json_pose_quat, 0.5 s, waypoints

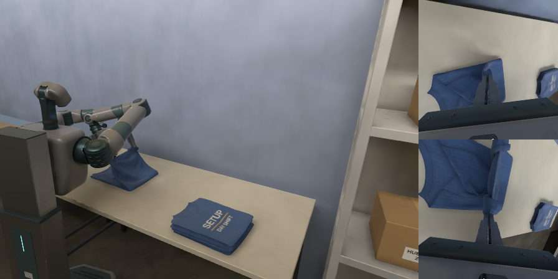R 429 -19 980, -9 -47 -88, -13 -87 48, 4. L 654 -59 980, -8 -47 -88, -13 -87 48, 5. Base. Camera -930 -1055 1664, 91 26 -32, 29 -96 5
{"right": {"position": [0.429, -0.019, 0.980], "rotation": [0.245, 0.966, -0.075, -0.028], "gripper": 0.004}, "left": {"position": [0.654, -0.059, 0.980], "rotation": [0.244, 0.967, -0.075, -0.024], "gripper": 0.005}, "base": [0.000, 0.000, 0.000]}

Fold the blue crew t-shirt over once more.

{"right": {"position": [0.438, 0.042, 0.916], "rotation": [0.251, 0.965, -0.075, -0.027], "gripper": 0.003}, "left": {"position": [0.663, 0.002, 0.916], "rotation": [0.293, 0.953, -0.071, -0.030], "gripper": 0.004}, "base": [0.000, 0.000, 0.001]}
